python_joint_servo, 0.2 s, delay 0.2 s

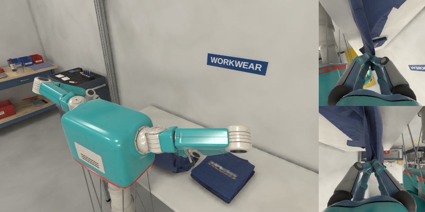R joints 79 92 -124 138 31 8 -21, 284 -217 222, 22 80 -56, -58 57 58, 0, tips 0 -4 123, 7 0 128, 0 10 126, -6 0 127. L joints 99 117 -122 139 -37 33 32, 287 282 315, 22 -75 -62, 85 46 -26, 0, tips 0 3 123, 7 0 125, 0 -10 126, -7 0 126. Torso joints 559. Base. Camera -490 -671 1014, 71 51 -48, 56 -83 -4
right.servo_j([1.387, 1.608, -2.166, 2.415, 0.542, 0.146, -0.368])
right.gripper.move(0.000)
right.move_thumb(0.000, -0.004, 0.123)
right.move_index(0.007, 0.000, 0.128)
right.move_middle(0.000, 0.010, 0.126)
right.move_ring(-0.006, 0.000, 0.127)
left.servo_j([1.723, 2.036, -2.125, 2.429, -0.654, 0.578, 0.558])
left.gripper.move(0.000)
left.move_thumb(0.000, 0.003, 0.123)
left.move_index(0.007, 0.000, 0.125)
left.move_middle(0.000, -0.010, 0.126)
left.move_ring(-0.007, 0.000, 0.126)
torso.move(0.559)
base.move(0.000, 0.000, 0.000)

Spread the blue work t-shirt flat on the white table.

right.servo_j([1.426, 1.644, -2.034, 2.479, 0.557, -0.022, -0.366])
right.move_thumb(0.000, 0.018, 0.106)
right.move_index(-0.035, 0.000, 0.094)
right.move_middle(0.000, -0.028, 0.093)
right.move_ring(0.034, 0.000, 0.094)
left.servo_j([1.758, 2.058, -2.027, 2.406, -0.655, 0.566, 0.664])
left.move_thumb(0.000, -0.021, 0.105)
left.move_index(-0.028, 0.000, 0.094)
left.move_middle(0.000, 0.029, 0.094)
left.move_ring(0.031, 0.000, 0.094)
